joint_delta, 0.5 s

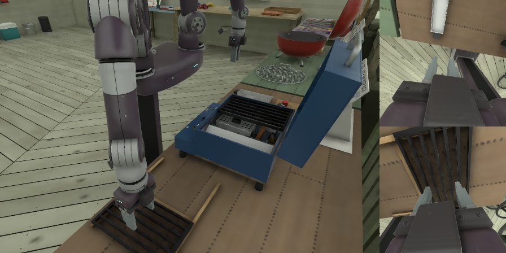R joints 50 47 30 83 0 21 -51, 320 -499 59, 0 1 -100, 0 -100 -1, 60. L joints 56 -6 44 118 0 24 -56, 201 396 218, 0 0 -100, 0 -100 0, 28. Torso joints 730. Base. Camera 627 -743 594, -44 70 -56, 85 53 0

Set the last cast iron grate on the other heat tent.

R501555507464500474504500 B500500500
